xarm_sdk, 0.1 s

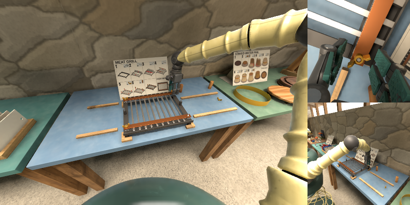R 781 -150 88, 0 0 -100, 95 31 0, 50. Base. Head 0 41. Camera 134 0 522, 76 0 -65, 0 -100 0
arm.set_servo_cartesian([780.9, -150.5, 88.2, 180.0, 0.1, 107.9])
arm.set_gripper_position(380)
base.move(0.0, 0.0, 0.0)
head.move(-0.1, 40.5)

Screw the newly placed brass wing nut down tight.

arm.set_servo_cartesian([781.1, -150.9, 86.9, 179.9, 0.0, 133.4])
head.move(-0.2, 40.5)
